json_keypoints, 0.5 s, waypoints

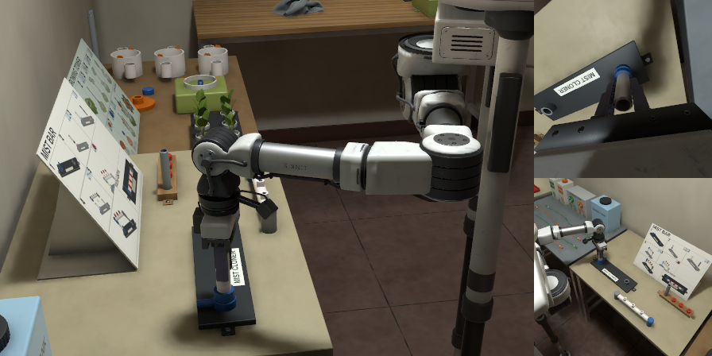R 558 363 90, 0 0 -100, -13 99 0, 26. Base. Camera 206 1382 803, 23 -86 -45, -97 -24 -3
{"arm": {"points": [557.8, 363.5, 209.7, 561.0, 340.2, 89.7, 554.9, 386.3, 89.6]}, "base": [0.0, 0.0, 0.000]}

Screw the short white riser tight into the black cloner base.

{"arm": {"points": [558.9, 364.2, 210.1, 567.9, 339.6, 90.2, 550.6, 388.5, 90.1]}, "base": [0.1, 0.1, 0.000]}
